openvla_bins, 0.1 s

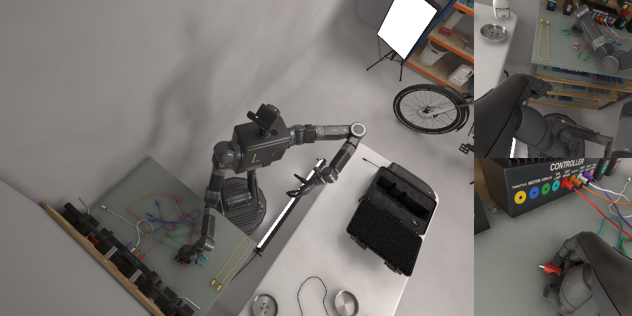R -306 598 1609, -20 80 57, -97 -23 -1, 0, tips 18 37 105, 19 58 107, 7 44 66, -9 40 58, -21 40 53. L 321 154 1642, -68 -12 73, 41 -88 23, 96, tips 15 12 123, 21 -106 124, 4 -106 125, -13 -107 122, -28 -104 102. Base. Camera 1720, 13 -47 -87

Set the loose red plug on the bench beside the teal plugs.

129 128 127 128 128 128 0 128 128 128 128 128 128 128 129 126 128 128 128 128 128 128 128 128 128 128 128 128 255 128 128 128 128 128 128 128 128 128 128 128 128 128 128 128 128 128 128
